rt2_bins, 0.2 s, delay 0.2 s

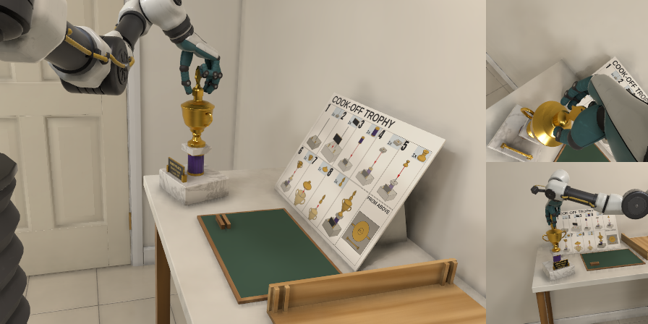R 682 -330 273, 0 0 -100, 59 -81 0, 36, tips 15 21 124, 23 72 125, 7 72 125, -10 41 66, -22 39 60. Base. Camera -458 -440 498, 94 -1 -34, 1 -100 6

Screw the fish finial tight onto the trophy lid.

0 127 128 128 128 128 151 159 128 128 128 128 128 128 128 128 128 128 128 128 128 128 128 128 128 128
